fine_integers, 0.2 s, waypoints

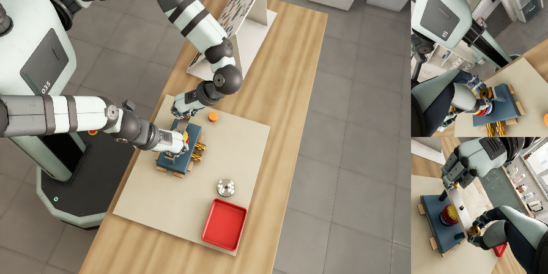R 470 -55 129, -2 1 -100, 92 39 -1, 20, tips 11 22 104, 20 53 105, 5 56 105, -8 36 47. L 471 65 129, 0 -1 -100, 94 34 0, 20, tips 12 -22 104, 20 -55 106, 5 -54 105, -9 -36 47. Base. Camera 624 -369 936, -9 42 -90, 95 31 5
46993,-5486,12860,-17201,-26060,52,1952,1124,2246,10423,2005,5300,10528,549,5617,10506,-839,3582,4719,47087,6516,12855,18011,25633,-137,1986,1239,-2198,10440,1980,-5512,10586,533,-5376,10511,-869,-3616,4712,0,0,0

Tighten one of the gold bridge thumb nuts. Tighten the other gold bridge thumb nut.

47097,-5600,12894,-22602,-21692,72,440,1225,3950,9930,1831,4519,10307,446,4893,10257,-838,3591,4723,47066,6732,12996,23153,21147,-175,475,1546,-3810,9939,1845,-4478,10286,519,-4663,10208,-868,-3643,4719,-3,-5,-2
